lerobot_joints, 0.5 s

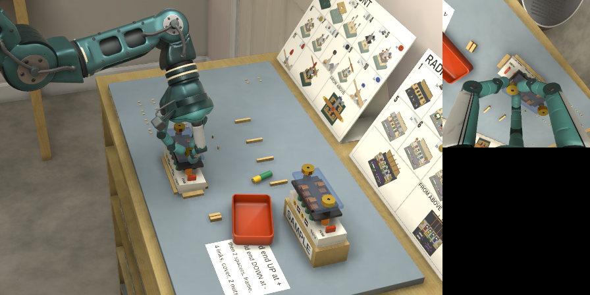R joints 13 28 67 -39 -94 -92, 507 -168 939, 1 1 -100, 24 97 1, 20, tips 0 -23 151, 9 5 147, -19 11 152. Torso joints 835. Base. Camera -175 -954 1737, 56 57 -61, 72 -69 2
{"j1.pos": 13.0, "j2.pos": 27.9, "j3.pos": 66.6, "j4.pos": -39.4, "j5.pos": -93.9, "j6.pos": -92.1, "grip.pos": 14, "thumb_x.pos": 0.0, "thumb_y.pos": -23.4, "thumb_z.pos": 151.2, "index_x.pos": 9.0, "index_y.pos": 5.2, "index_z.pos": 146.8, "middle_x.pos": -18.9, "middle_y.pos": 10.9, "middle_z.pos": 151.5, "t1.pos": 835.0, "forward.pos": 0.0, "left.pos": 0.0, "turn_left.pos": 0.0}

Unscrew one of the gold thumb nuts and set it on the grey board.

{"j1.pos": 15.8, "j2.pos": 41.1, "j3.pos": 42.1, "j4.pos": -28.6, "j5.pos": -111.7, "j6.pos": -47.9, "grip.pos": 3, "thumb_x.pos": 0.0, "thumb_y.pos": -21.3, "thumb_z.pos": 151.2, "index_x.pos": 4.5, "index_y.pos": 2.6, "index_z.pos": 144.1, "middle_x.pos": -18.8, "middle_y.pos": 11.4, "middle_z.pos": 151.8, "t1.pos": 835.0, "forward.pos": 0.0, "left.pos": 0.0, "turn_left.pos": 0.0}
